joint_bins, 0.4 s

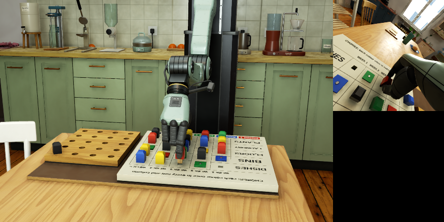R joints 0 23 81 3 -66 -4, 741 32 77, 2 1 -100, 100 7 2, 9, tips 19 37 148, 21 76 150, 8 54 76, -13 52 67. Torso joints 648. Camera 1775 248 463, -94 -23 -25, -24 97 1

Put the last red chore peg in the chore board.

128 128 125 129 131 126 0 128 128 128 128 128 128 128 128 128 128 128 128 128
